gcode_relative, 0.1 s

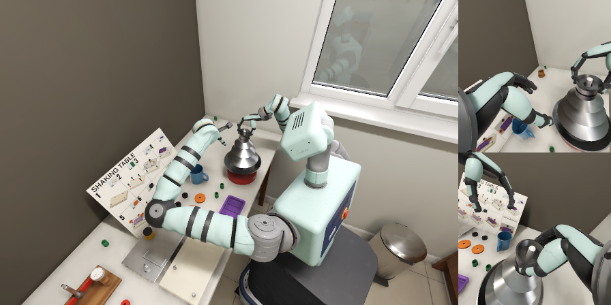R 460 -122 281, -1 46 -89, 99 15 7, 40, tips 13 9 104, 16 62 105, 3 61 105. L 490 6 313, -13 -51 -85, -96 29 -2, 61, tips 13 -2 105, 18 -76 106, 4 -76 105. Base. Camera -19 501 898, 49 -54 -69, -73 -68 0

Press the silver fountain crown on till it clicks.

T1 G91 G1 X-0.3 Y0.4 Z-0.8 A0.0 B0.0 C0.0 S24.6
T2 G91 G1 X0.0 Y0.0 Z0.0 A0.0 B0.0 C0.0 S61.6
